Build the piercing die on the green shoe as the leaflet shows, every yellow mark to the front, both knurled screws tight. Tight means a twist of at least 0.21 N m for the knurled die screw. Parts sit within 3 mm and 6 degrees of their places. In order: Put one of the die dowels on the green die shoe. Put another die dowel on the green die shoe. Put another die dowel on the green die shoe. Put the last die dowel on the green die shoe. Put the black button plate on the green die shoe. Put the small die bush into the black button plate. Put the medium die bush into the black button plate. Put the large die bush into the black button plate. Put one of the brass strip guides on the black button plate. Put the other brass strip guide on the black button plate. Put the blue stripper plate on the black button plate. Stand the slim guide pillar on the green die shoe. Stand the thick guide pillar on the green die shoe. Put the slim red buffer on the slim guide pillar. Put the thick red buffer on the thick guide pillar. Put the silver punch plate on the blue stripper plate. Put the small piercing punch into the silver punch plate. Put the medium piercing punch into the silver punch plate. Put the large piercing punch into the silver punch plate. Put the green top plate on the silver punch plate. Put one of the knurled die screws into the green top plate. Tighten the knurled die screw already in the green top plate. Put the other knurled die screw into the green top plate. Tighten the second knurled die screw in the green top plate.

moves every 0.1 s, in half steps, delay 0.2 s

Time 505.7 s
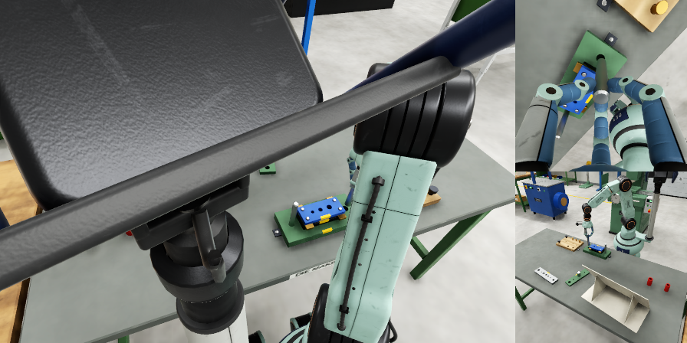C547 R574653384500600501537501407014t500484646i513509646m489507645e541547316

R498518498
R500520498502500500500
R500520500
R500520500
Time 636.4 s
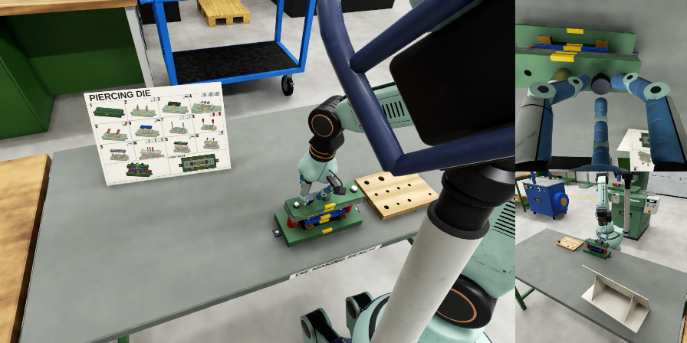C547 R540653373500600500400500501030t500476647i520511646m480511647e595544323

R500502500502388498500
R500504500502392500500t500505500i496498500m504498500
R500510500500408500500
R500514500500434500500t500505500m504498500
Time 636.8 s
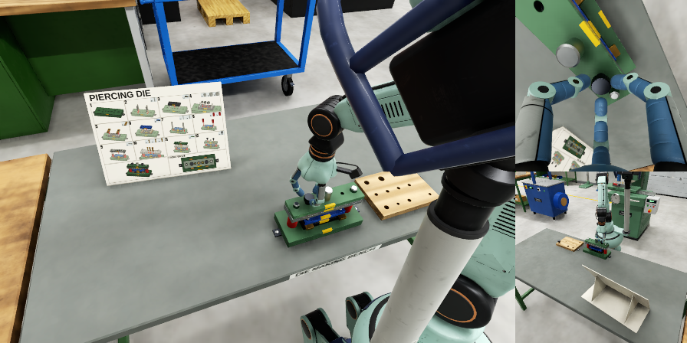C547 R540653373500600500433500426030t500476647i520511646m480511647e595544324

R500510500500462500500t500501500m501500500
Rt500504498i496497498m505497498
Rt500508497i492494496m509495496
Rt500510495i489492494m512493494
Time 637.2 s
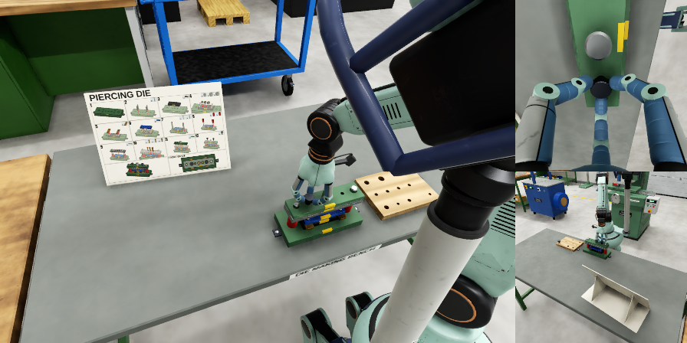C547 R540655373500600499478499402025t500480647i517511647m482510647e594544325

R500500500500504500500
R500500500500526500500t500509496
R500500500500554500500
R500500500500582500500
